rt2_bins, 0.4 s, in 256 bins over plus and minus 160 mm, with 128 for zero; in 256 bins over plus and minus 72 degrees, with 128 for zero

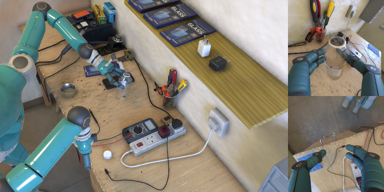R 518 -80 196, 1 1 -100, -47 88 0, 50, tips 0 -34 146, 12 33 147, -12 33 147. L 518 378 158, 87 -22 -45, -8 -95 31, 49, tips 0 34 145, 12 -31 146, -12 -34 146. Camera 846 -644 1178, -15 68 -72, 97 25 3

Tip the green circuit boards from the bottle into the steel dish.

0 128 128 128 128 128 184 154 128 128 128 128 128 128 128 128 128 96 127 126 119 129 110 185 128 128 128 128 128 128 128 128 128
